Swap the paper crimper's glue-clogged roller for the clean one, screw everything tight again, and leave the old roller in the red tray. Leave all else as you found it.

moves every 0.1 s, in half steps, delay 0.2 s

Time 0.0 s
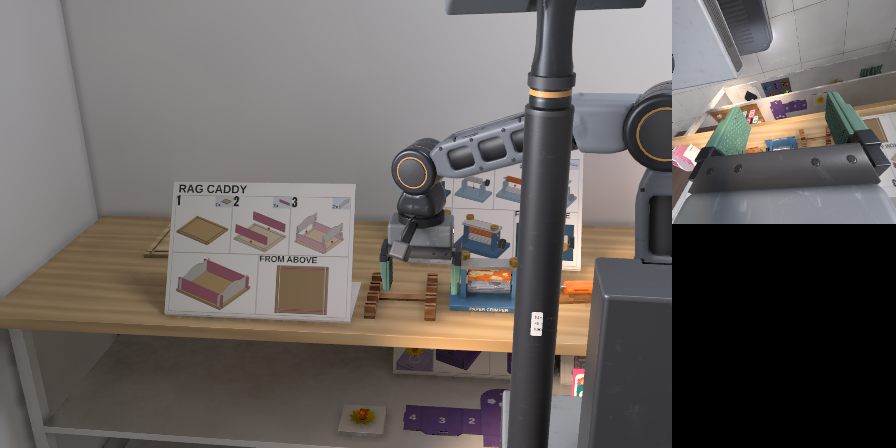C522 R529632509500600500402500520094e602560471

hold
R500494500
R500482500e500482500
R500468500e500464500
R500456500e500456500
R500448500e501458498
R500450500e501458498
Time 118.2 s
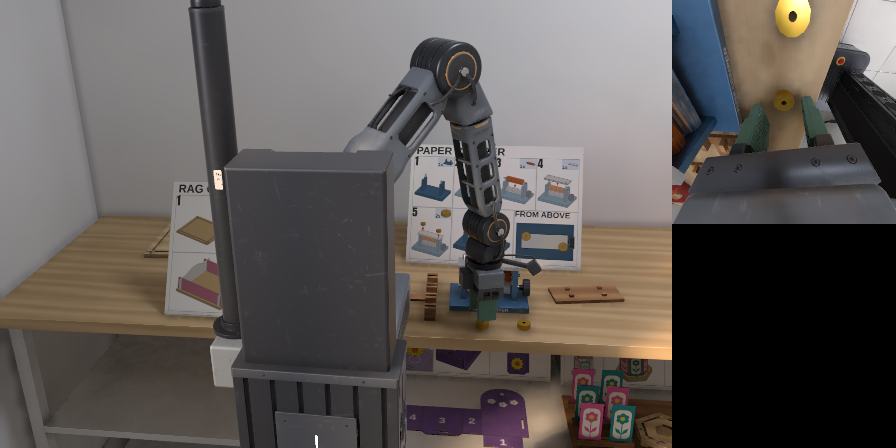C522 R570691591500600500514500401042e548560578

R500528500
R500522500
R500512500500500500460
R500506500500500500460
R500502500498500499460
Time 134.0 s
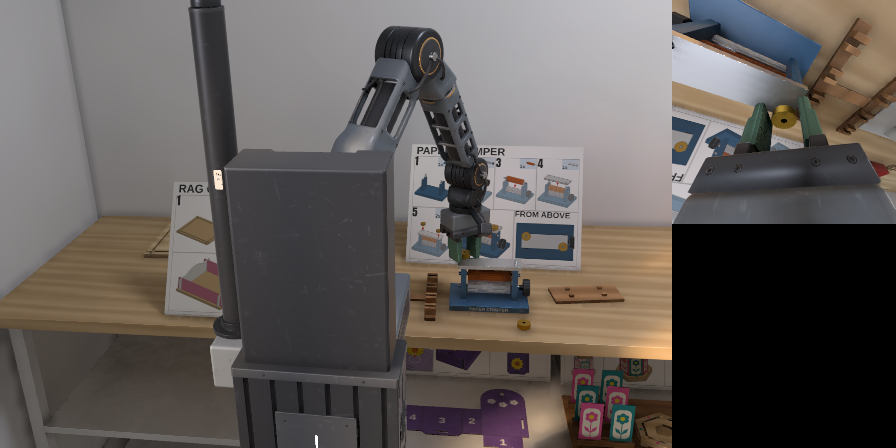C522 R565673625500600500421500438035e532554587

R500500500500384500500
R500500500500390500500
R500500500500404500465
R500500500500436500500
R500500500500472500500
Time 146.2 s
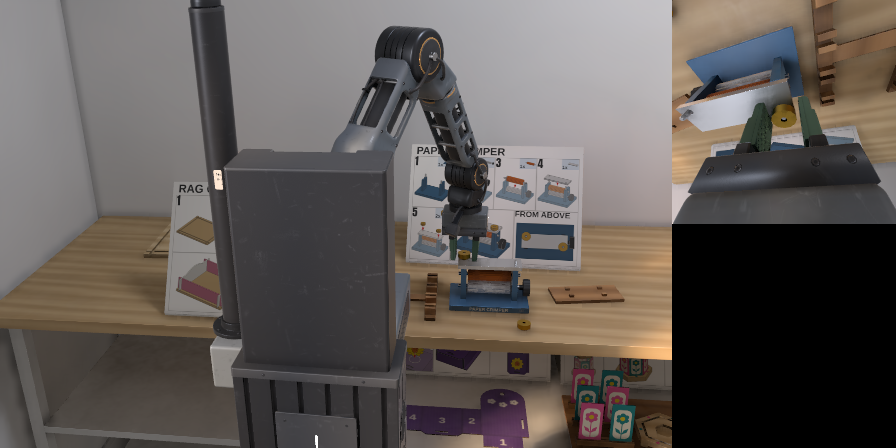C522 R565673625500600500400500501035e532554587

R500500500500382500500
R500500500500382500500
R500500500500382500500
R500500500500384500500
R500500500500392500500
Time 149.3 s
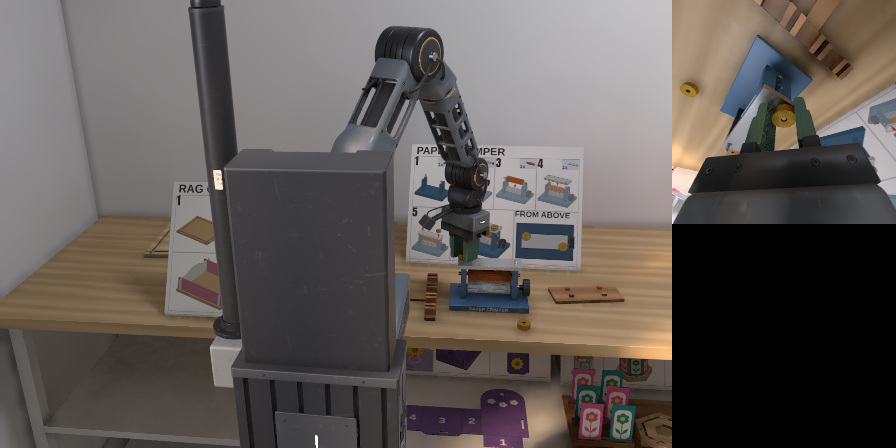C522 R565673625500600500456500590026e532555587

R502500501498614499500
R502500501498612499500
R502500501498610499500
R502500501498606499500
R500500500498596499500
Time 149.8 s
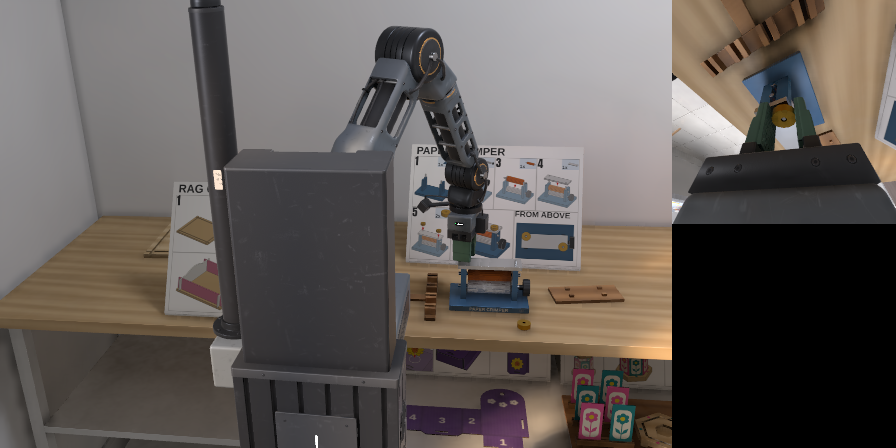C522 R565673625500600500559500581026e532555587

R500500500498584499500
R500500500500568500500
R500500500500554500500
R500500500500544500500
R500500500500532500500
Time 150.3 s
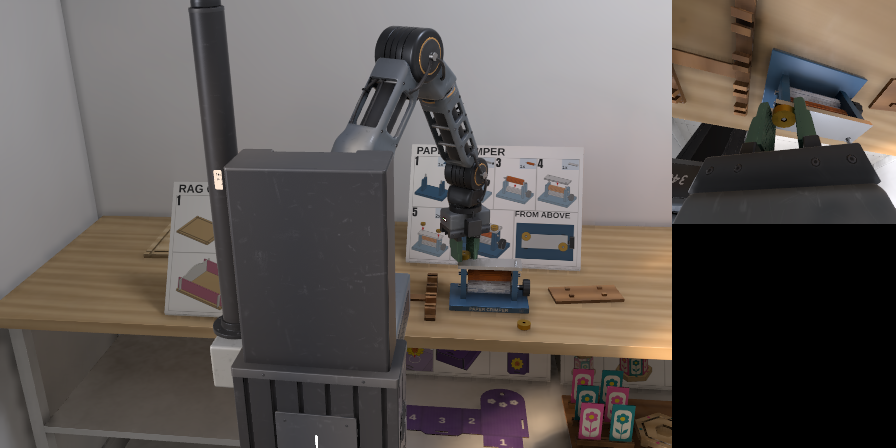C522 R565673625500600500598500522026e532555587

R500500500500522500500
hold
hold
R500500500500502500513
hold
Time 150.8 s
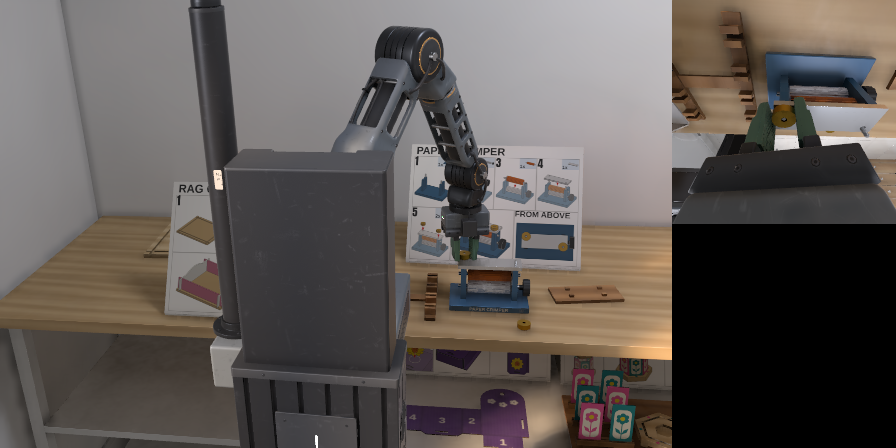C522 R565673625500600500600500507027e532555587

hold
hold
R500500500500502500500
hold
R500496500
R500482500
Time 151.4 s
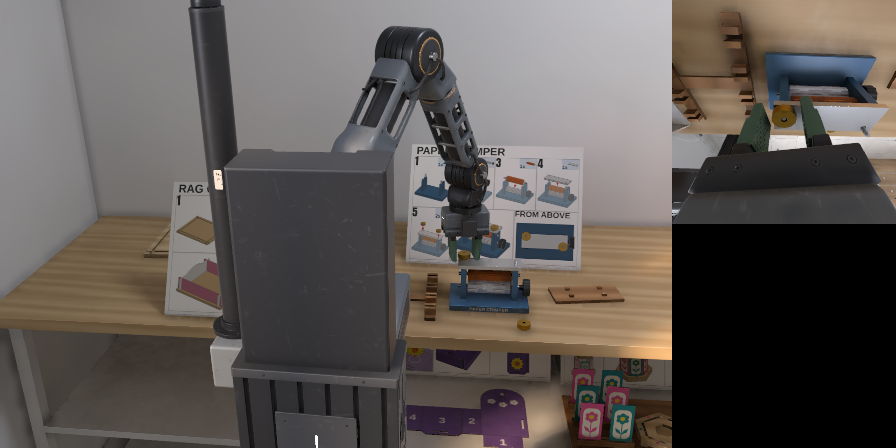C522 R565673625500600500600500506040e532555587

R503468497500496500500
R513456482500470500503
R523456464500442500500
R533468450500422500500
R541484441500408500500
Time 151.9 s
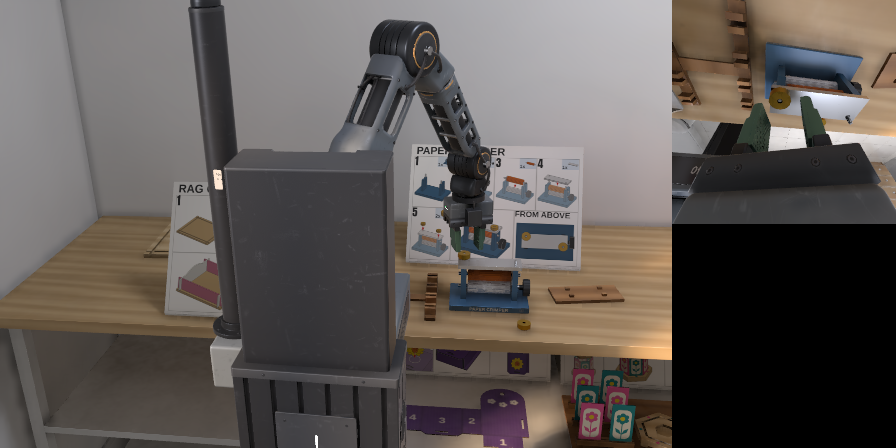C522 R568664621500600500596500528043e529550581

R544498438500402500500
R543508436499400502500
R543516436499400502500
R541524441500402500500
R539534444501402498500
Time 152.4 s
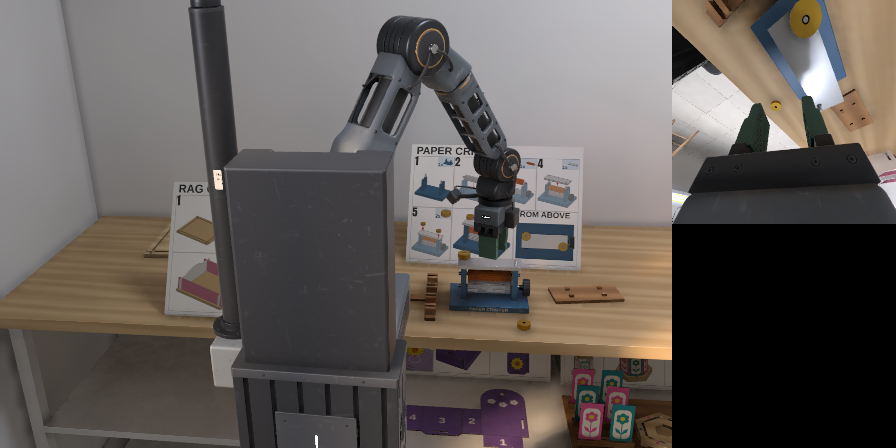C522 R580664604499600500536500593043e535549574

R535542448498402499500
R530552454498400499500
R526560461500402500500
R519564472500408500500
R513562482500418500500
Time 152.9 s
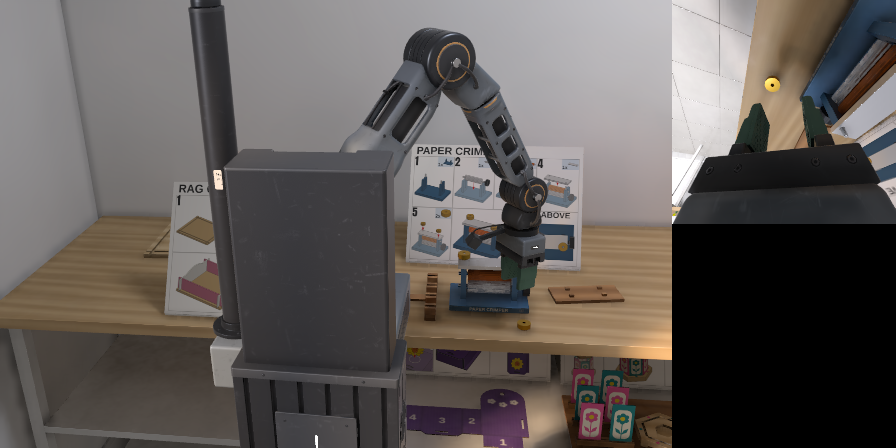C522 R590677591500600500445500584043e547556571

R508550491501446498500
R503536497500476497500
R498520499498492499500
R499512502
R500506500
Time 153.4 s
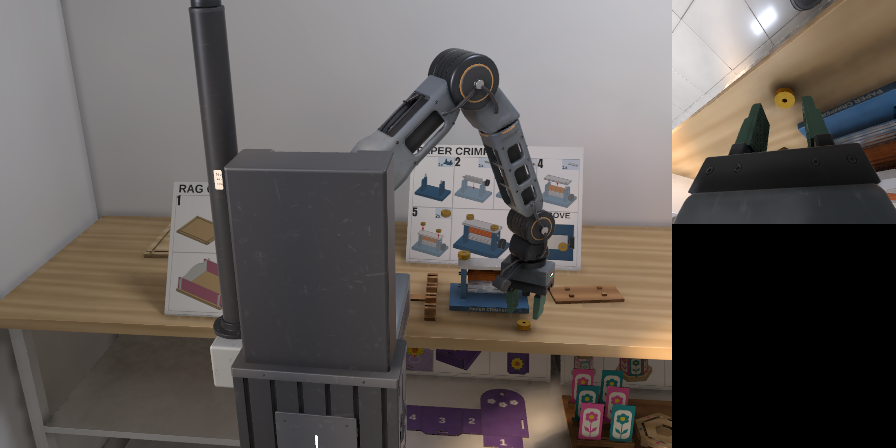C522 R592689588500600500415500553043e555564573

R500504500
hold
hold
hold
R500516500
R500532500
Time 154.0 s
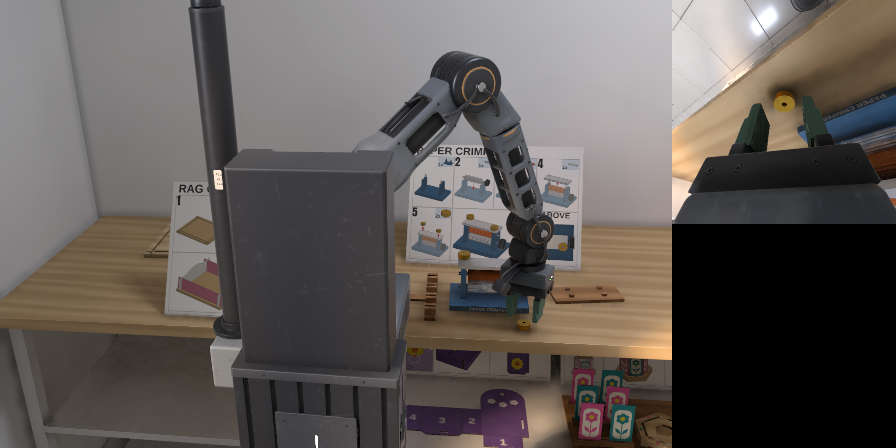C522 R592690588500600500415500553043e555565573

R500532500
R499522502500500500460
R499514502500500500460
R500506500500500500460
R500502500500500500463
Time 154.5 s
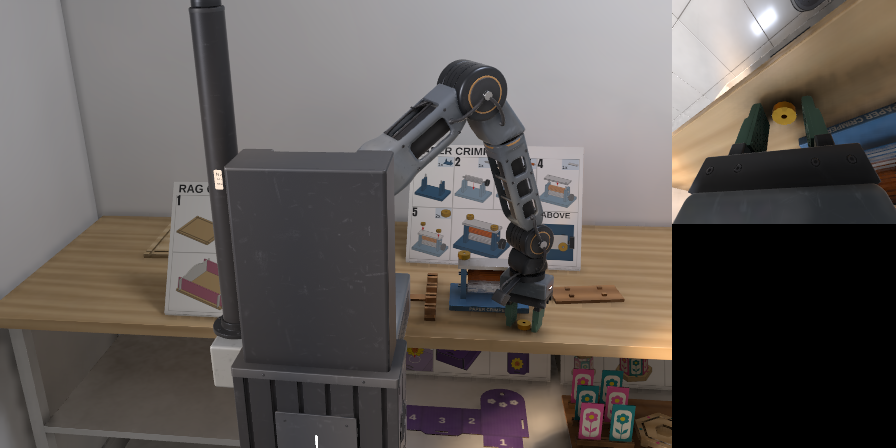C522 R591697588500600500415500553042e559570574

hold
hold
hold
hold
R500484500500496500500
R500466500500488500500
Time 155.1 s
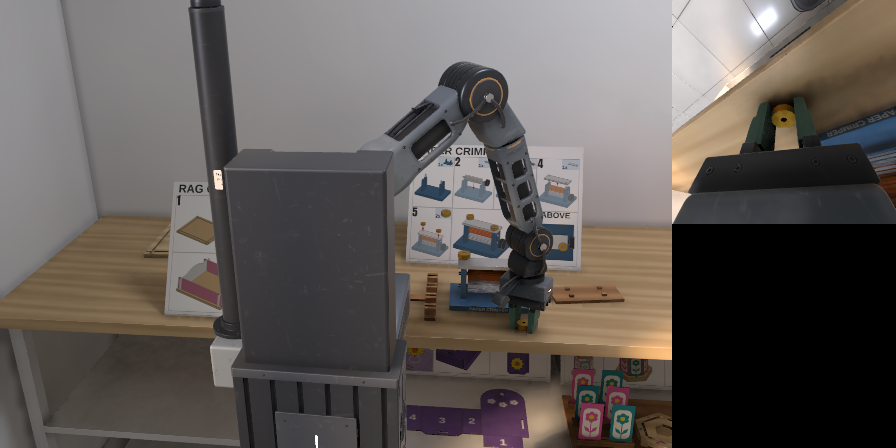C522 R591697588500600500415500553026e559570575

R502448504500456500500
R501438508500424500500
R500434516502410501500
R500436521502404501500
R500440527500402500500
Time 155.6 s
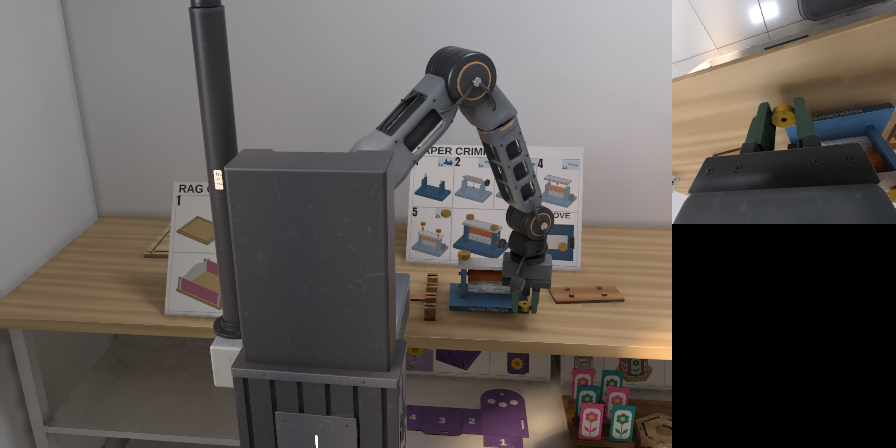C522 R591683590500600500400500505026e551560572

R501444533500404500500
R501446538500406500500
R502450544500406500500
R500456548500404500500
R501462554500404500500
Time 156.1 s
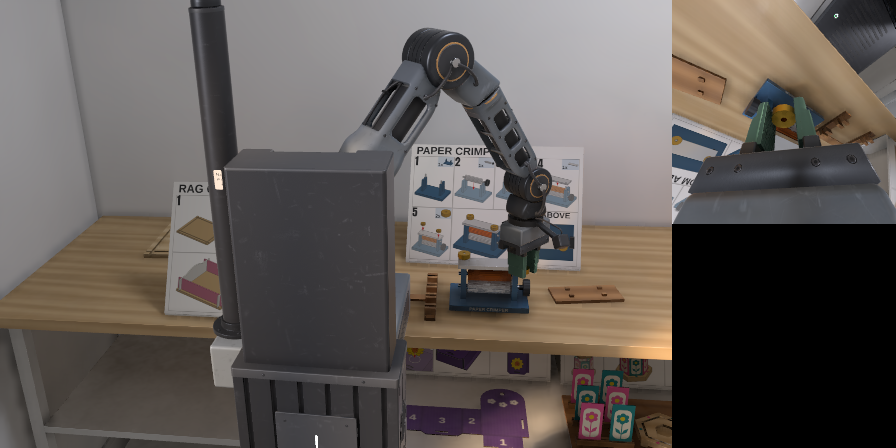C522 R591667600500600500436500423026e542553573

R501478557502410501500
R502494555502418501500
R501510535500446500500
R500520516500476500500
R499518504500492500500
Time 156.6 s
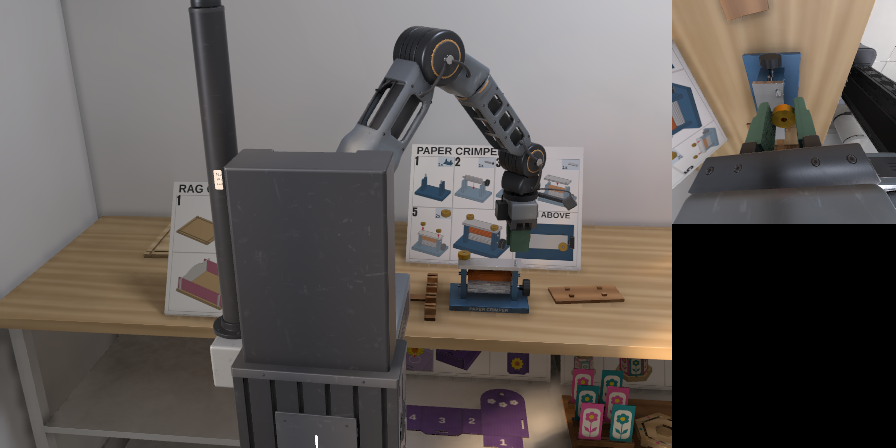C522 R591663614500600500508500400026e540555578

R502512501
R500506500
R500504500
hold
hold
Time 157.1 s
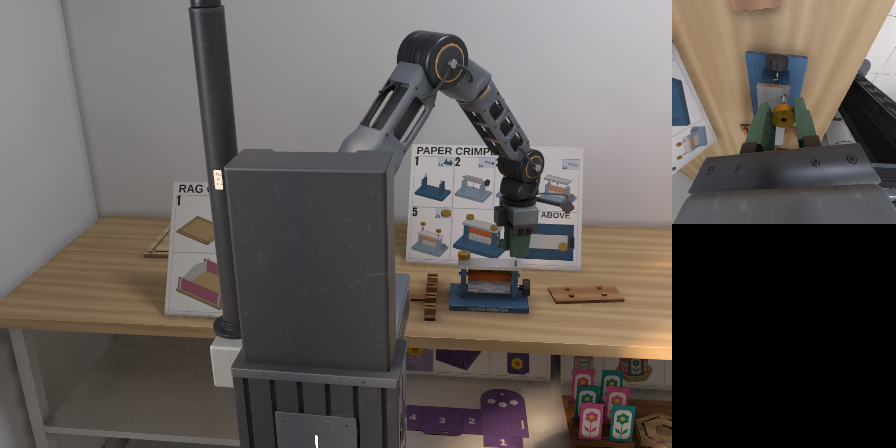C522 R591666614500600500511500401026e542556580

hold
R500508500
R501518498
R501524498
R500522500
R500516500
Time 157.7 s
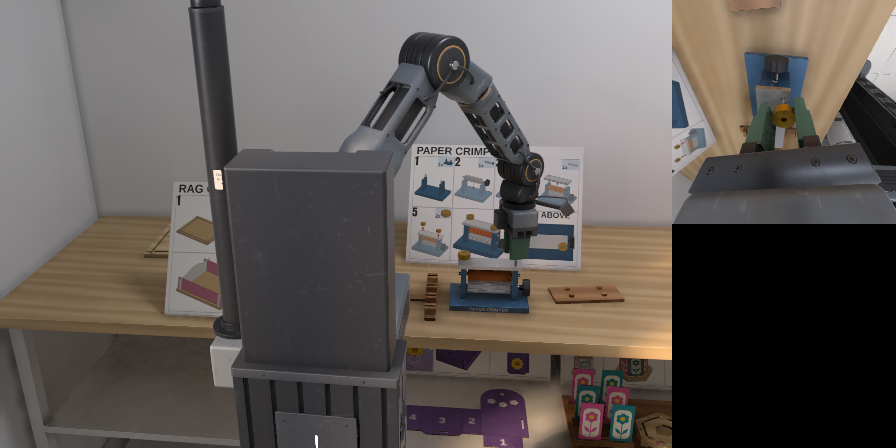C522 R591669614500600500511500401026e544558581

R502510501
R500506500
R500504500
hold
hold
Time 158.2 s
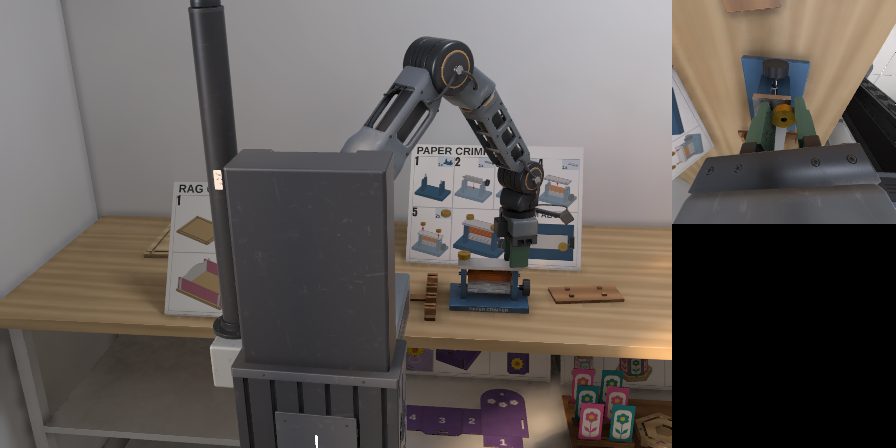C522 R591672614500600500511500401026e545559581

R500504500500536500500
R500504500500576500500
R500504500500600500500
R500504500500612500500
R500504500500618500500
R500504500500618500500
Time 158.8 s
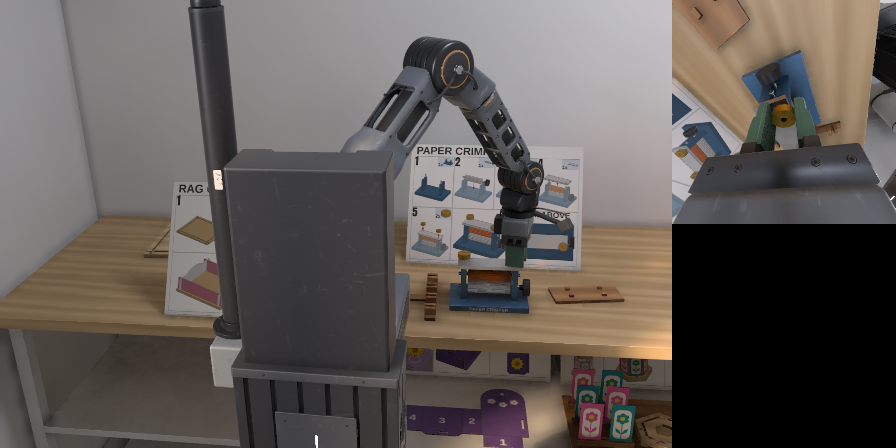C522 R591672614500600500445500417026e545559581

R500504500500616500500
R500504500500618500500
R500504500500620500500
R500504500500618500500
R500504500500618500500
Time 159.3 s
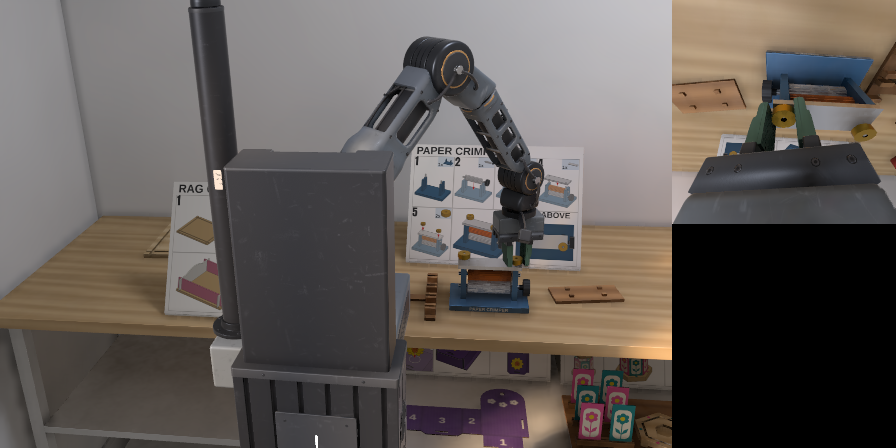C522 R592672614500600501401500513026e545559581

R500504500500618500500
R500504500499620502500
R500504500499618502500
R500504500500618500500
R500504500500618500500
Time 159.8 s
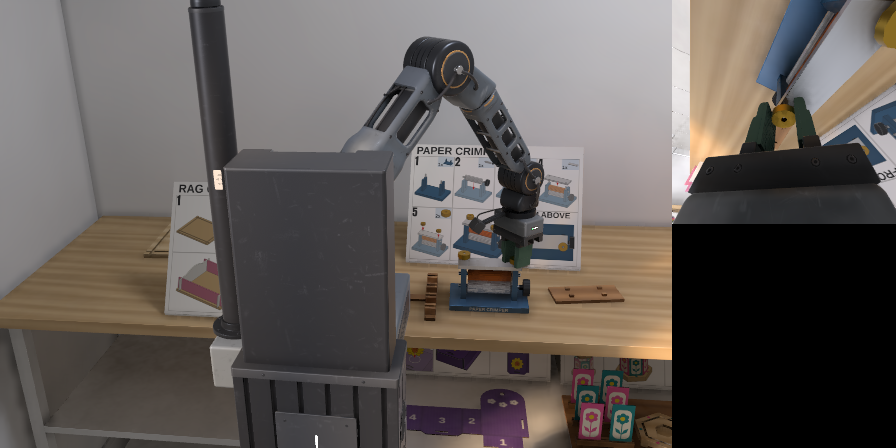C522 R592672614500600500469500595026e545559581

R500504500499618502500
R500504500499618502500
R500502500500616500500
R500502500500618500500
R500502500499618502500
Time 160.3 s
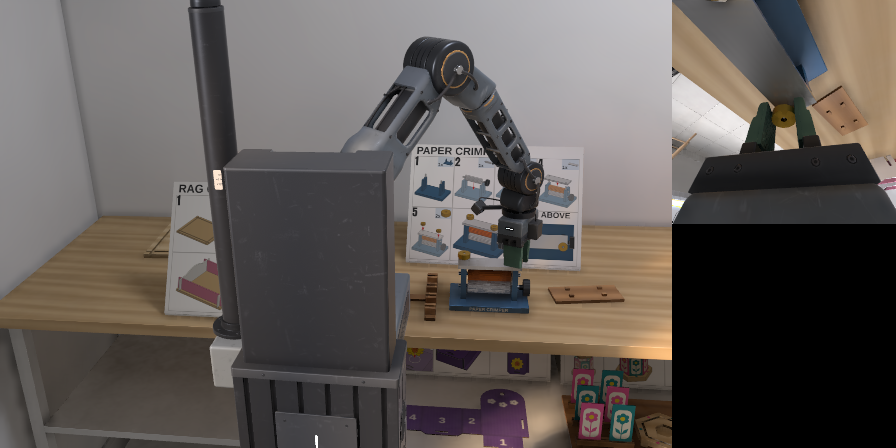C522 R592672614500600501572499569026e545559581

R500502500499614502500
R500502500500606500500
R500502500500594500510
R500502500499562502509
R500502500499528502500
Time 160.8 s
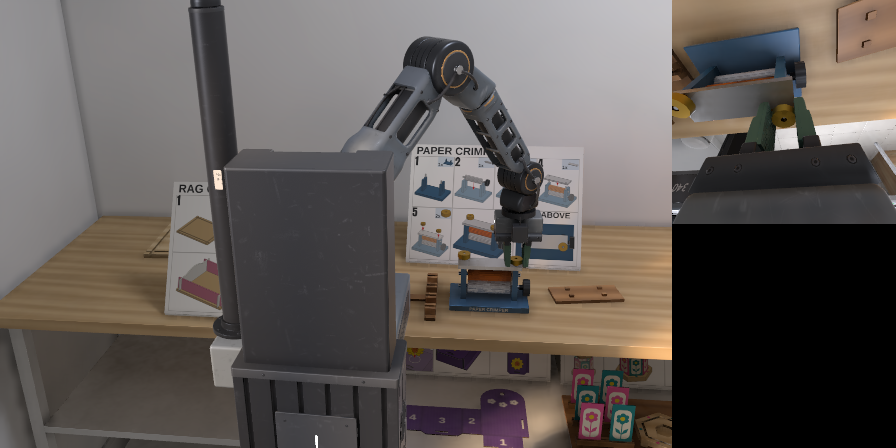C522 R592672614500600500596500473026e545559581

R500502500500510500500
hold
hold
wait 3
R500500500500460500500
R500500500500418500500
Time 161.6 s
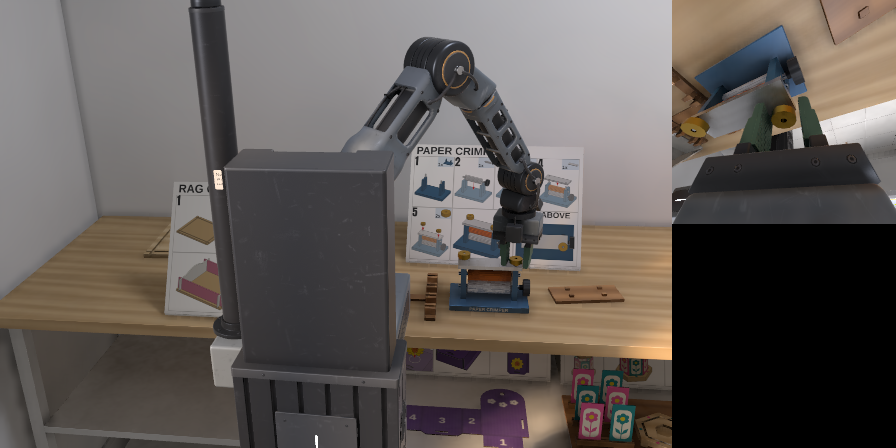C522 R592672614500600500592500460035e545559581

R500500500500398500500
R500500500500388500500
R500500500500384500500
R500500500500382500500
R500500500500384500500
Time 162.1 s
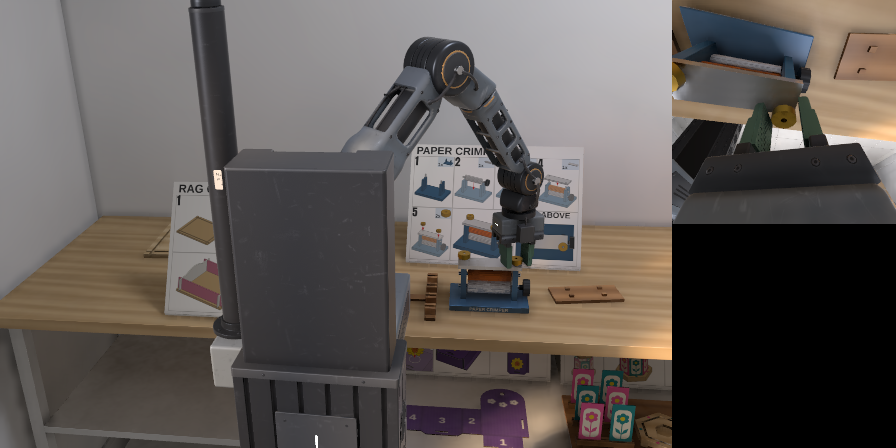C522 R592672614500600500591500542035e545559581

R500500500500384500500
R500500500500382500500
R500500500500382500500
R500500500499384502500
R500500500499382502500
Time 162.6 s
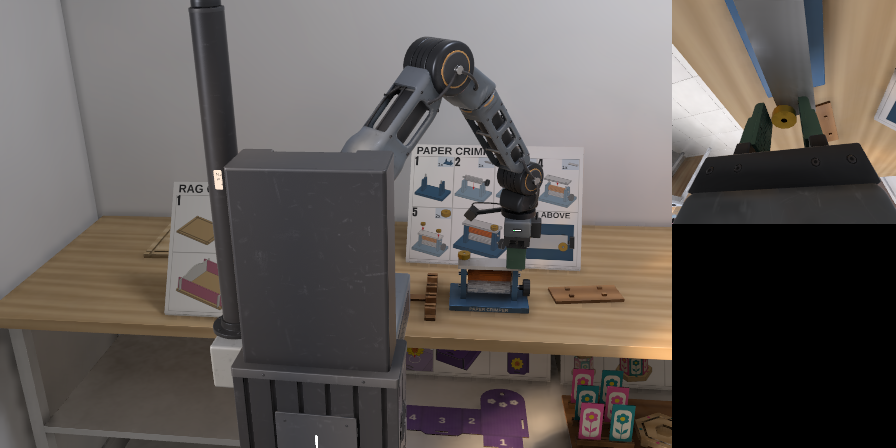C522 R592672614501600500502500600035e545559581

R499500502500384500500
R500500500502382501500
R500500500500382500500
R500500500500384500500
R500500500500382500500
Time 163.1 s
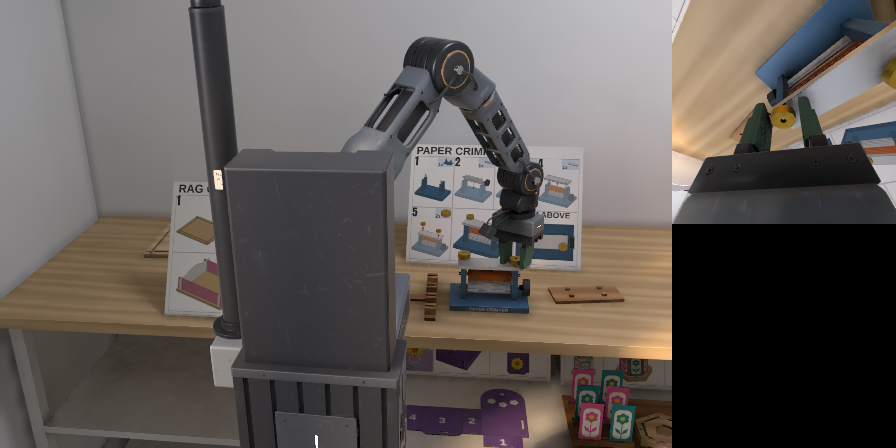C522 R591672614500600500411500545035e545559581

R500500500500384500500
R500500500500384500500
R500500500500384500500
R500500500500382500500
R500500500500386500500
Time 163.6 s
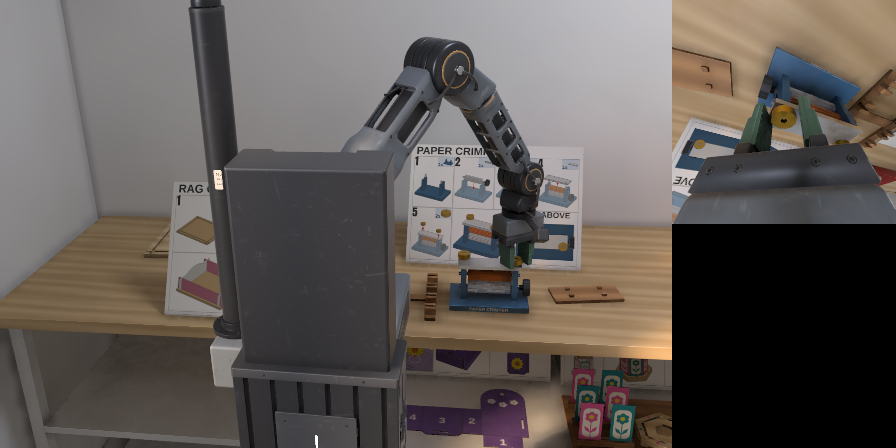C522 R591672614500600500421500438035e545559581

R500500500500390500500
R500500500500402500465
R500500500500436500500
R500500500500470500500
R500500500500490500500
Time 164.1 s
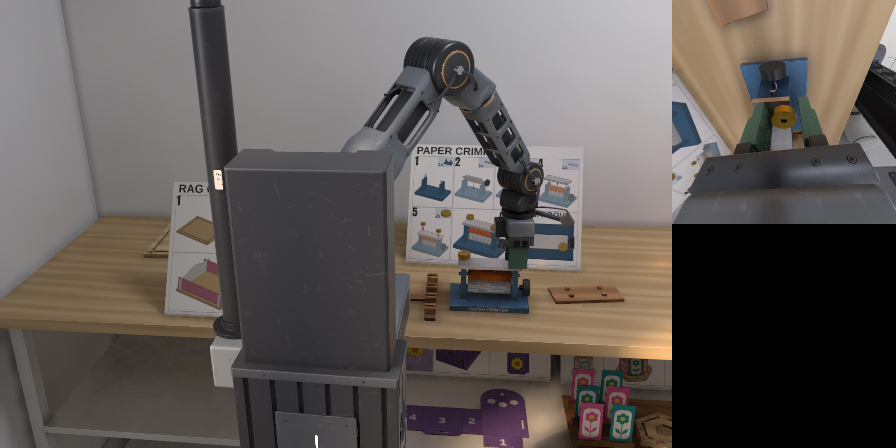C522 R591672614500600500509500400035e545559582

hold
hold
hold
hold
hold
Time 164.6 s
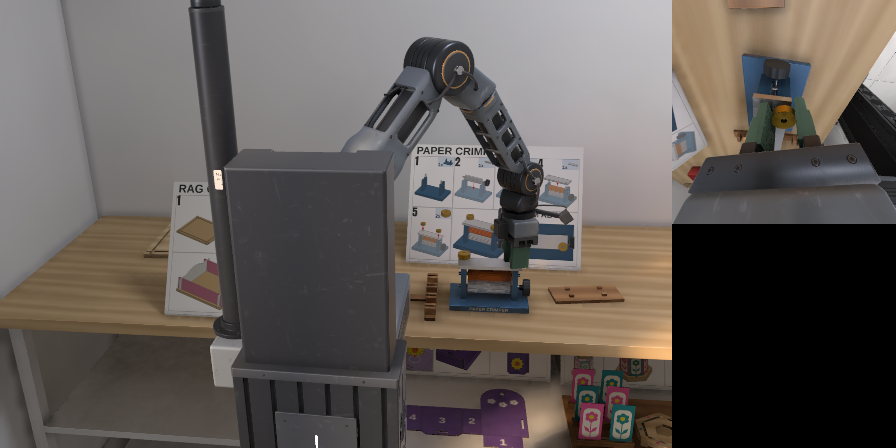C522 R591673614500600500517500401026e545559582

R500500500500540500500
R500500500500580500500
R500500500500602500500
R500500500500612500500
R500500500500616500500
R500500500500618500500
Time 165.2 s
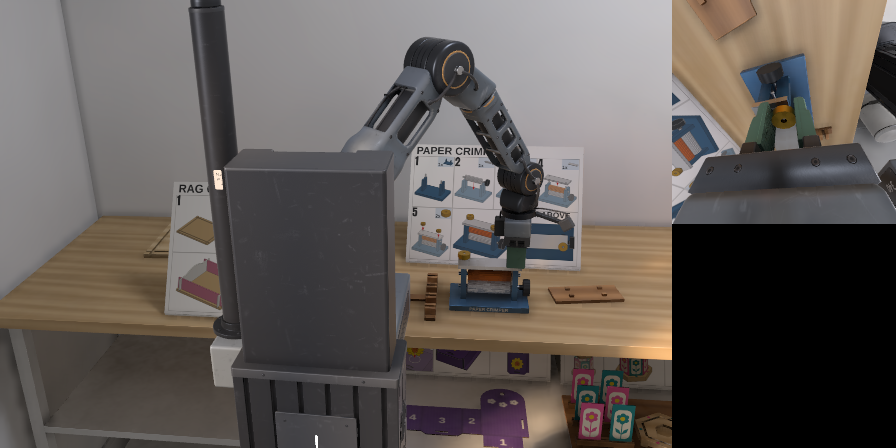C522 R591673614500600500457500410026e545559582

R500500500500616500500
R500500500500616500500
R500500500500618500500
R500500500500616500500
R500500500500616500500
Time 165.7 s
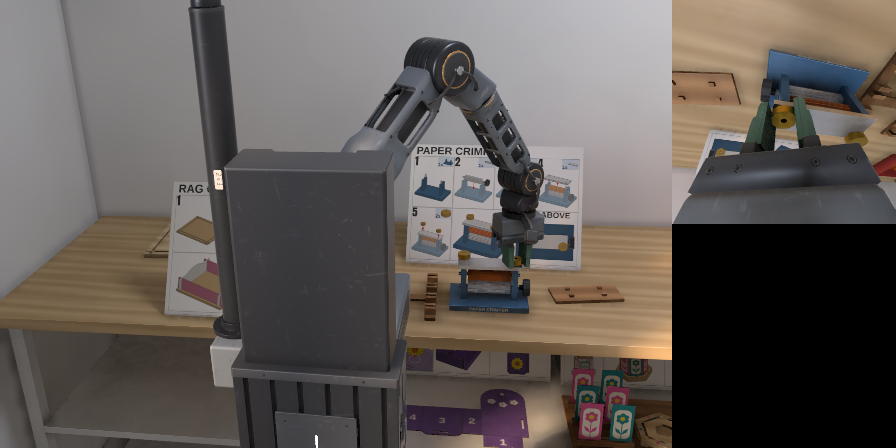C522 R592673614500600500400500500026e545559581

R500498500500616500500
R500498500500618500500
R500498500500616500500
R500498500500616500500
R500498500500618500500
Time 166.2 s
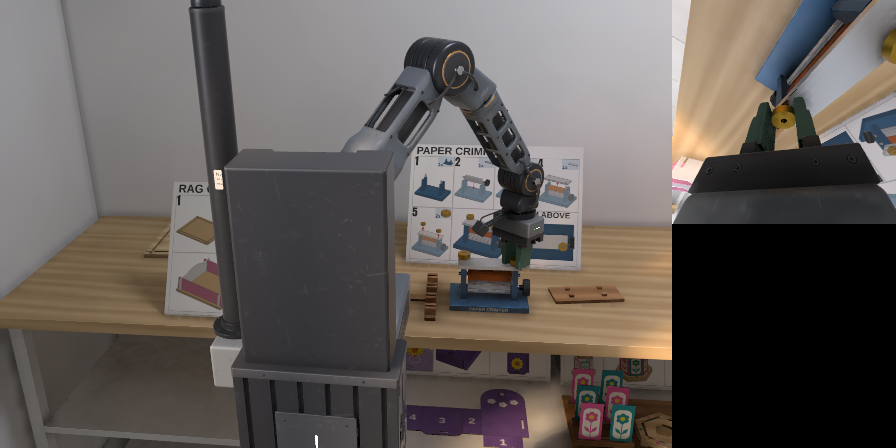C522 R592673614500600501457500590026e545559581

R500498500499618502500
R500498500499618502500
R500498500500616500500
R500498500500616500500
R500498500499616502500
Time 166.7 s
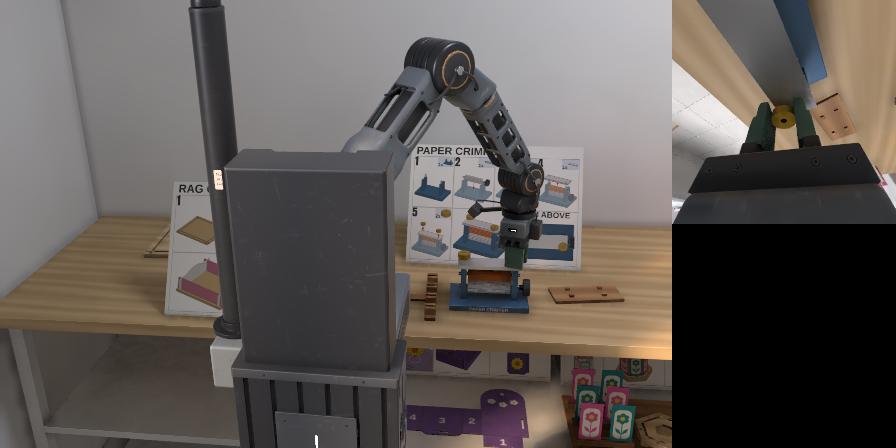C522 R592673614500600501563500578026e545559581

R500498500500616500500
R500498500500610500500
R500498500499598502510
R500498500499566502509
R500498500500532500500
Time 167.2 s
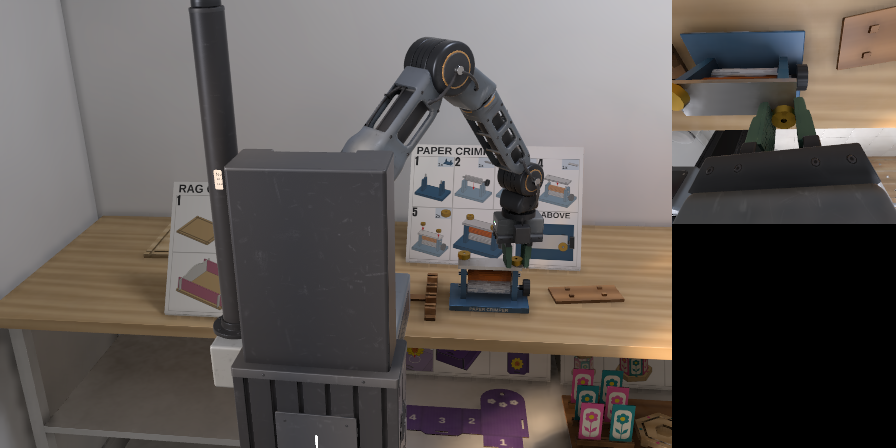C522 R592673614500600500598500482026e545559581

hold
hold
hold
hold
hold
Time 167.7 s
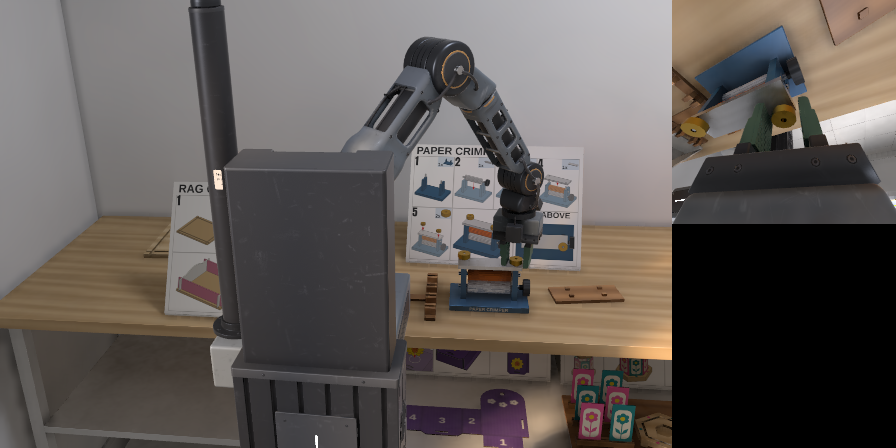C522 R592672614500600500592500460035e545559581

R500500500500464500500
R500500500500424500500
R500500500500402500500
R500500500500390500500
R500500500500384500500
R500500500500382500500
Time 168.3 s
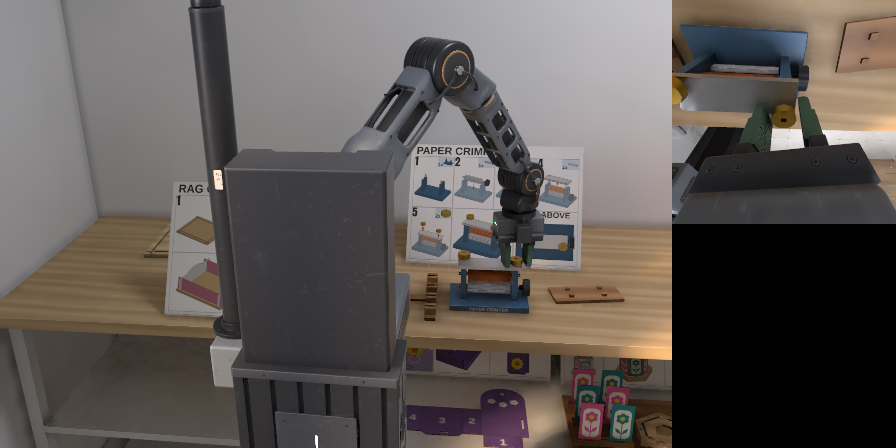C522 R592672614500600500596500529035e545559581

R500500500500384500500
R500500500500384500500
R500500500500382500500
R500500500500382500500
R500500500500384500500
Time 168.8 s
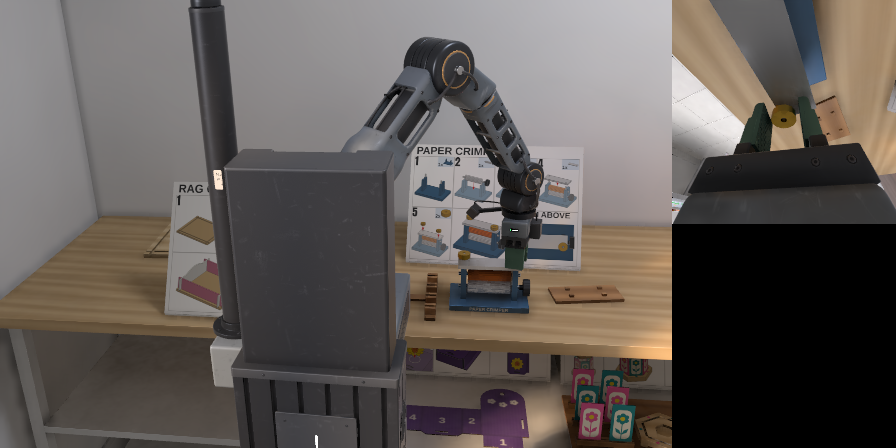C522 R592673614500600500515500599035e545559581

R500500500500384500500
R500500500500382500500
R500500500500384500500
R500500500500384500500
R500500500500384500500
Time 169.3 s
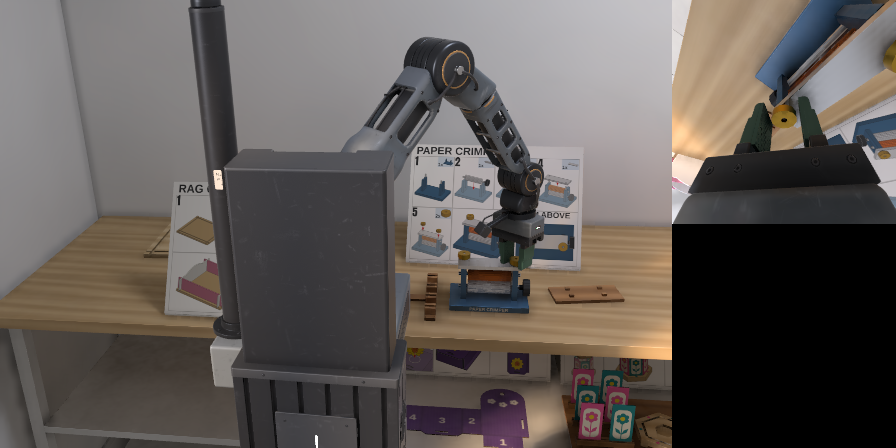C522 R592673614500600500417500556035e545559581

R500500500500384500500
R500500500500384500500
R500500500500382500500
R500498500500382500500
R500498500500384500500
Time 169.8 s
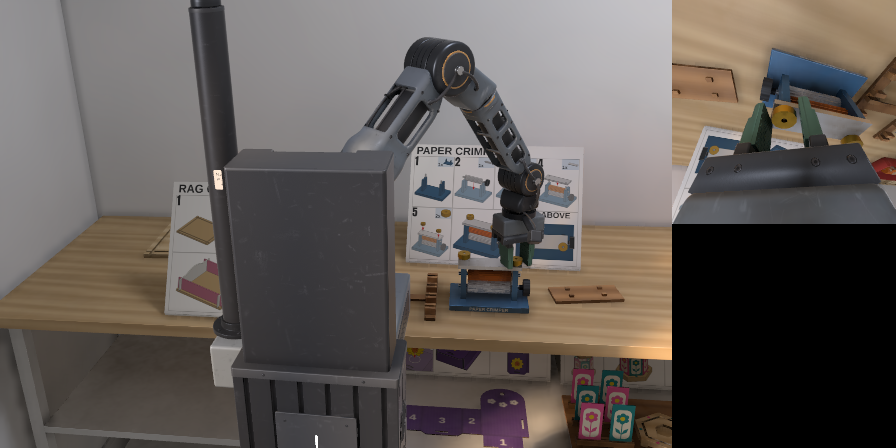C522 R592673614500600500414500450035e545559581

R500500500500386500500
R500500500500392500500
R499500502500406500465
R499500502500440500500
R500500500500472500500
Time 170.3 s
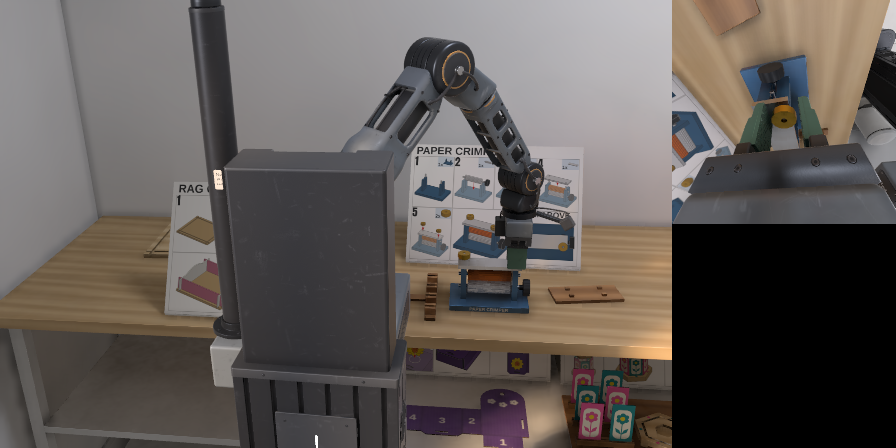C522 R592672614500600500499500400035e545559582

R501500498500490500500
hold
hold
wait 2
R500500500500536500500
R500500500500576500500
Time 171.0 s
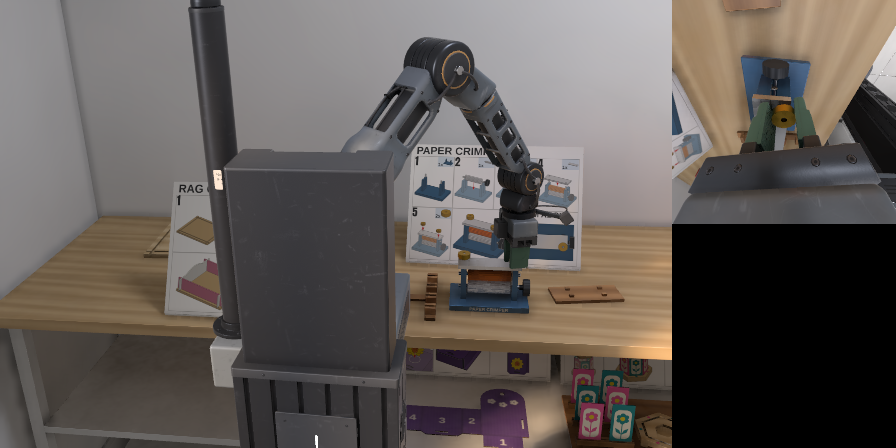C522 R591672614500600500512500401026e545559582

R500500500500598500500
R500500500500610500500
R500500500500616500500
R500500500498616499500
R500500500498616499500
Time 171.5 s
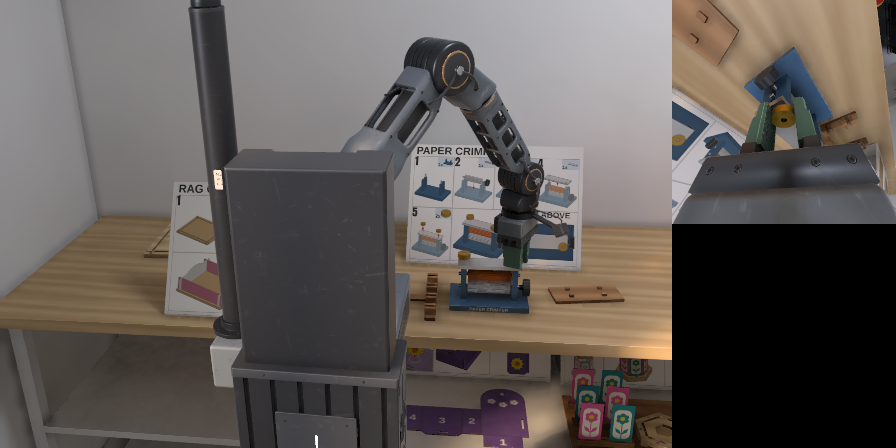C522 R591673614500600500427500431026e545559581

R500500500500618500500
R500500500500618500500
R500500500500616500500
R500500500500616500500
R500500500500616500500
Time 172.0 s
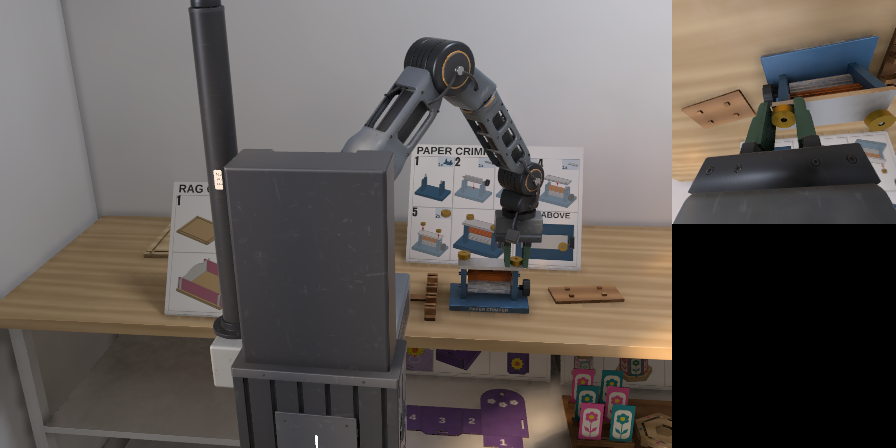C522 R592673614500600500406500535026e545559581

R500500500498616499500
R500500500498616499500
R500500500500618500500
R500498500500616500500
R500498500499618502500
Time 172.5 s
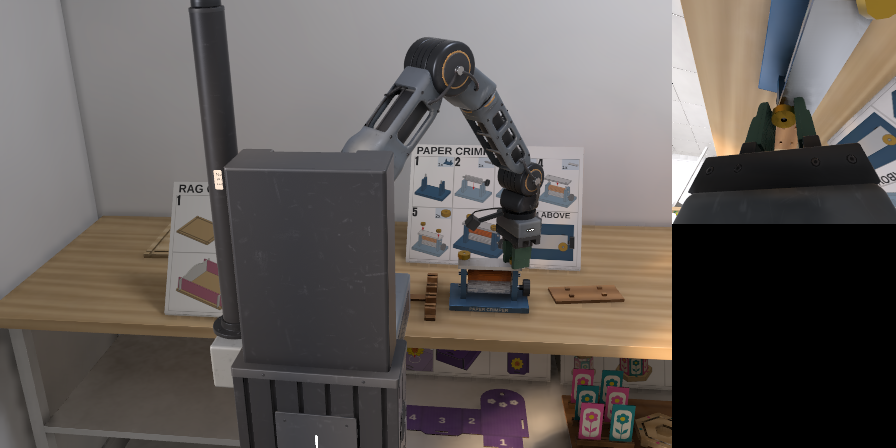C522 R592673614500600501491500600026e545559581

R500498500499616502500
R500498500500618500500
R500498500500616500500
R499498502500616500500
R499498502499616502500
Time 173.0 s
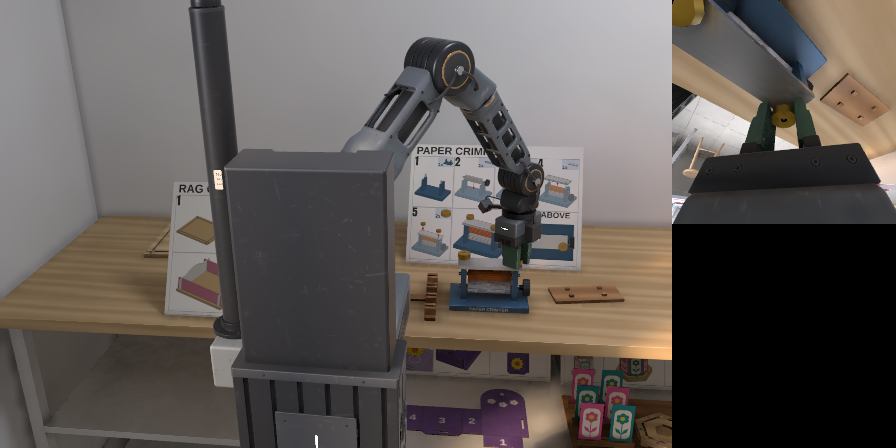C522 R592673614500600501586500551026e545559581

R500498500499608502500
R500498500500594500510
R500498500500560500509
R500498500500530500500
hold
